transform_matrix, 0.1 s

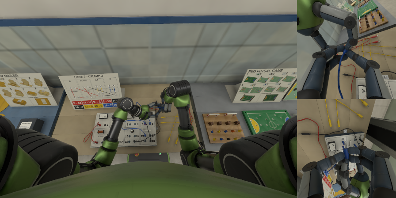R 383 -94 228, -32 19 -93, -94 -14 30, 7, tips 0 -13 129, 12 11 130, -12 11 130. L 384 -75 233, 36 -87 -33, -79 -10 -60, 0, tips 0 8 143, 12 -13 146, -12 -3 143. Base. Head 0 62. Camera 95 0 905, 47 0 -88, 0 -100 0
right matrix: 0.074 -0.944 -0.321 0.383 -0.973 -0.139 0.185 -0.094 -0.219 0.298 -0.929 0.228; gripper: 0.007; thumb: 0.000 -0.013 0.129; index: 0.012 0.011 0.130; middle: -0.012 0.011 0.130
left matrix: -0.492 -0.793 0.359 0.384 -0.481 -0.097 -0.871 -0.075 0.726 -0.601 -0.334 0.233; gripper: 0.000; thumb: 0.000 0.008 0.143; index: 0.012 -0.013 0.146; middle: -0.012 -0.003 0.143
base: 0.000 0.000 0.000
head: 0.000 1.082

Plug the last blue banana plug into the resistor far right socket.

right matrix: 0.075 -0.944 -0.320 0.383 -0.973 -0.140 0.184 -0.094 -0.218 0.298 -0.929 0.228; gripper: 0.012; thumb: 0.000 -0.015 0.129; index: 0.012 0.014 0.130; middle: -0.012 0.015 0.131
left matrix: -0.492 -0.794 0.358 0.384 -0.481 -0.095 -0.871 -0.075 0.726 -0.601 -0.335 0.233; thumb: 0.000 0.007 0.143; index: 0.012 -0.006 0.144; middle: -0.012 -0.006 0.145
